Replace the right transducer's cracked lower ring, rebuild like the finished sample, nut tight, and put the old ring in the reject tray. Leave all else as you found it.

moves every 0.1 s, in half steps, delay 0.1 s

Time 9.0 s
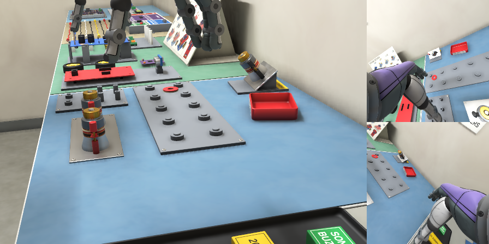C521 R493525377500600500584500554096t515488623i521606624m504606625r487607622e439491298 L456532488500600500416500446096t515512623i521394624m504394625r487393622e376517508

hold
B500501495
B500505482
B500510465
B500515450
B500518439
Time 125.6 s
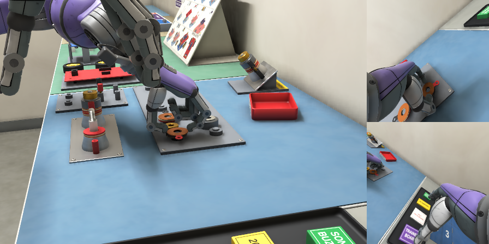C521 R478525344500600500597500523096t515488623i521606624m504606625r487607622e400490288 L495575434500600500400500494016t517475606i517431608m506457574r490459566e424522493

Lt500503500i500503500m500499500r500501500
Lt500498500i500504501
Lt500497501i500503501m500500501r500500501
Lt500496500
Lt500499500
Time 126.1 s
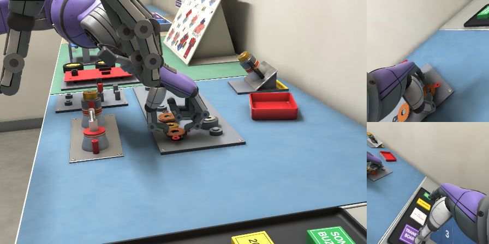C521 R478525344500600500597500523096t515488623i521606624m504606625r487607622e400490288 L495575434500600500400500494014t517474606i517434608m506456574r490460566e424522493

Li500503498m500500499r500500499
Lt501497499i501505498m500500497r500500497
L500492500i501505498m500500497
L500474500m500500497r500500497
L494456499t500500501i499497501m500500502r500500502e496472500
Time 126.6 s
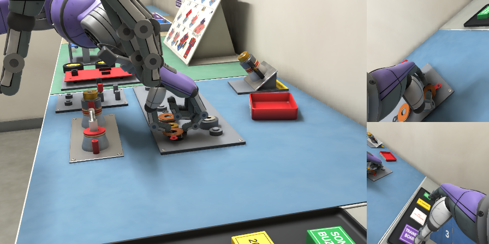C521 R478525344500600500597500523096t515488623i521606624m504606625r487607622e400490288 L495574434500600500400500494007t517470605i518439606m506457571r490460564e424522493

L484442497t500501501m500500502r500500503e491462505
L460442496500502500500m500500502
L450456496m500500502
L468480497
hold
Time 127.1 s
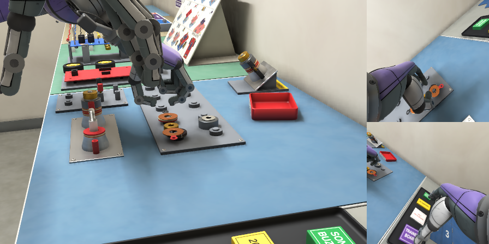C521 R478525344500600500597500523096t515488623i521606624m504606625r487607622e400491288 L488561433501600500400501495009t518470606i518436607m506457573r490460566e421514496

hold
L500500500
hold
hold
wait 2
L511508500500492500500t500504500i500497500
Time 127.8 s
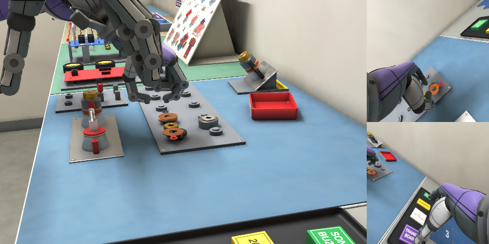C521 R478525344500600500597500523096t515488623i521606624m504606625r487607622e400491288 L487561433500600500400500495009t518470606i518435607m506457574r490460566e421514496

L523516503500482500500t499509501i499491500
L532522503500476500500t497513501i498487500
L532524503500474500500t498510501
L527520503500478500500
L517512501500486500500i500499500
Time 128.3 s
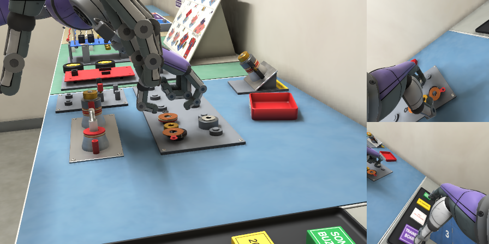C521 R478525344500600500597500523096t515488623i521606624m504606625r487607622e400491288 L493565434500600500403500477029t515483607i516422608m506457574r490460566e425516491

L508506501
hold
hold
hold
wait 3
L501500498500506500500
